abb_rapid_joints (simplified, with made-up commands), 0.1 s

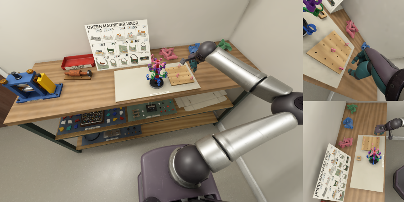R joints 74 66 94 98 -94 61 22, 585 -198 125, 2 -28 -96, 100 7 0, 9, tips 15 29 124, 16 64 126, 6 43 74, -10 41 66, -21 39 60. Torso joints 628. Base. Camera 13 142 643, 57 -8 -82, -13 -99 0
MoveAbsJ [74.0,65.6,93.6,97.5,-94.0,60.8,22.4], v10, fine, tool0;
g_MoveTo 9.5;
Set_thumb [15.4,29.3,124.3];
Set_index [15.5,64.3,125.5];
Set_middle [6.2,43.2,73.9];
Set_ring [-9.6,40.6,66.5];
Set_little [-21.0,38.7,59.9];
Set_torso [627.6];
Set_base [0.0,0.0,0.0];

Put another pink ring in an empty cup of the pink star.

MoveAbsJ [74.1,68.8,89.8,98.9,-98.6,57.5,24.1], v300, fine, tool0;
g_MoveTo 9.2;
Set_thumb [15.4,29.4,124.3];
Set_index [15.3,64.3,125.5];
Set_middle [6.2,43.0,73.6];
Set_ring [-9.6,40.6,65.9];
Set_little [-20.8,38.7,59.9];
Set_base [-0.1,0.0,0.0];
